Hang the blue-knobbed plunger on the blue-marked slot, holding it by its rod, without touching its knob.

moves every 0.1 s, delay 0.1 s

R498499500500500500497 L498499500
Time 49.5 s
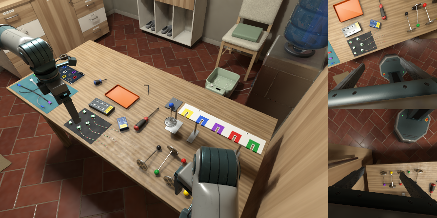C549 R522650290500600500430500572128e502600209 L405648378500600500570500429128e335592424

R498501505501502500500
R497504512503506500494
R496509523505511499500
R494514533508516499492 L499500500
R492519543510520500500
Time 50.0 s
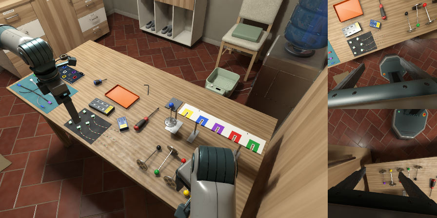C549 R521652294500600504436497577111e502601210 L405648378500600500570500429128e335592424

R492522548512524500493
R491522552513526501500
R491522552513527502492
R490521552513528503500
R491521551513528503492
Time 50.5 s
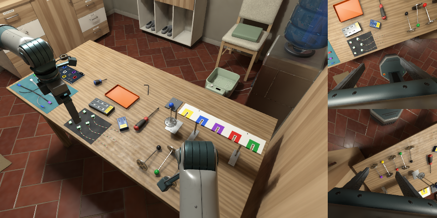C549 R518661315503598519467483593096e503608218 L405648378500600500570500429128e335592424

R491521550513528504500
R491520548514527505492
R491520547514527506500
R491519546514527507493
R492517545513527507500
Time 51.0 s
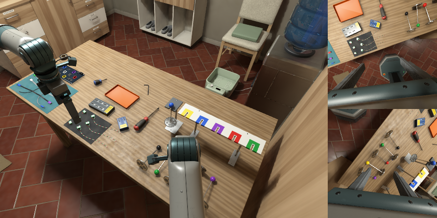C549 R515670336507593535508464593073e502617227 L405648378500600500570500429128e335592424

R491517544513527508492
R491516544513527509500
R491516542514527510492
R491515541514526510500
R491515540514526511493
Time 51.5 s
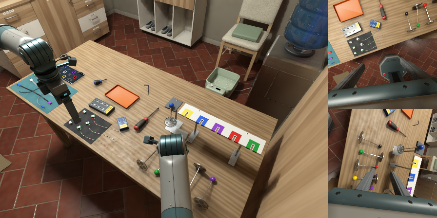C549 R512678355512587548547452574057e500627236 L405648378500600500570500429128e335592424

R491514539514526511500
R492514538514526512495
R491513537514526513500
R491512537515526514500
R491512536515526515500
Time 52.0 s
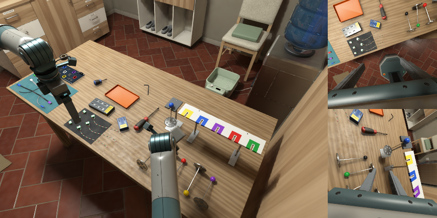C549 R509684371517579559578453540045e494639246 L405648378500600500570500429128e335592424

R490512535515525515500
R491511534515525516500
R491510533515525516500
R491509532516525517500
R490509531516525517500
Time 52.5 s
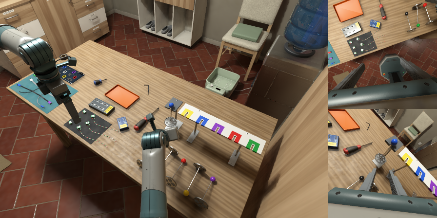C549 R505690386523570567595469499045e485653255 L405648378500600500570500429128e335592424

R491509527515523517500
R492507524514520515500
R494505518511516512500
R495503514509512509500
R497501508506508506500
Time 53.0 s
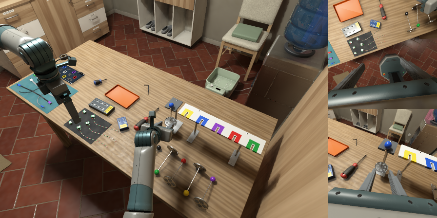C549 R502693397529562573594495466045e473665264 L405648378500600500570500429128e335592424

hold
hold
hold
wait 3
R499497499
hold
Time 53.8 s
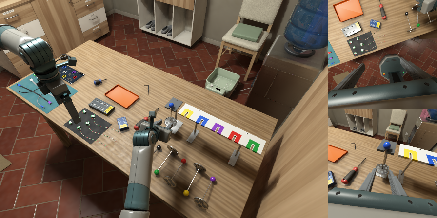C549 R502694399531561573592500462045e469668266 L405648378500600500570500429128e335592424

hold
hold
hold
R502501503
R504504509
R508508519
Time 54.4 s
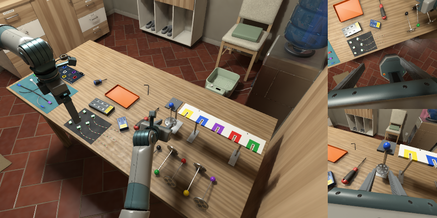C549 R502694399531561573592500462045e469668266 L405648378500600500570500429128e335592424

R512511527500499500492
R513510531
R513507530500499500489
R510504525
R508501520501500500494
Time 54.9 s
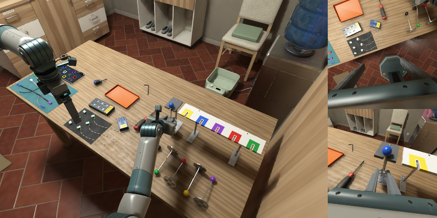C549 R507698411530561574593500463026e468664277 L405648379500600500570500429128e335592424

R506500515
R504499510
R502499506
hold
hold
